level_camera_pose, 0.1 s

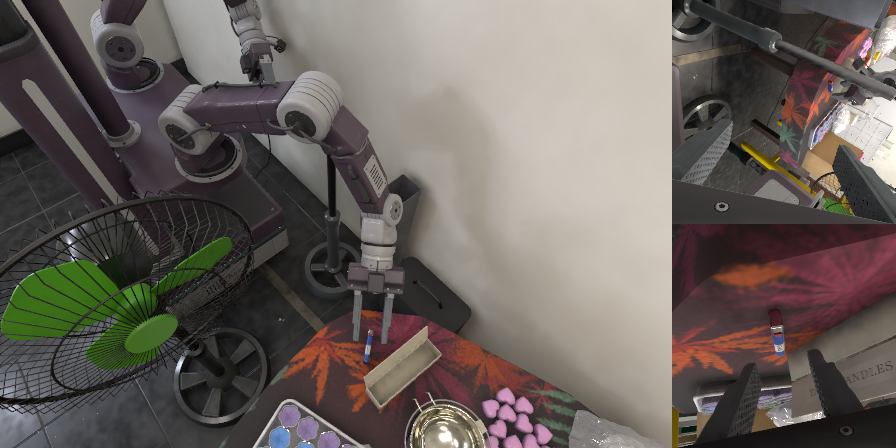R 68 817 263, -8 62 -78, 99 0 -10, 46. L -172 701 823, 25 49 -83, 34 -85 -40, 96. Camera 869, 0 84 55, 100 0 0
R517704316492562422599500490046 L457675456525549417534415460096

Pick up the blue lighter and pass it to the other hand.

R517709315492563422599500490046
